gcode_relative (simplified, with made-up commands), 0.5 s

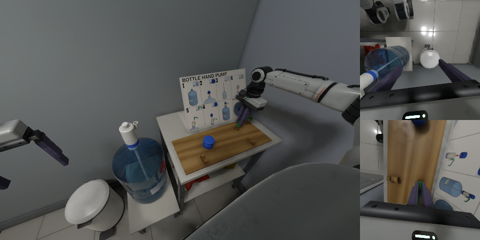R 404 -572 63, 0 3 -100, 99 -14 -1, 11. L 504 249 155, 0 0 -100, 0 100 0, 128. Base. Head -30 41. Camera 143 -42 508, 65 -37 -66, -50 -87 0

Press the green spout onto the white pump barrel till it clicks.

T1 G91 G1 X14.1 Y40.2 Z57.2 A-0.2 B-0.4 C3.8 S0.4
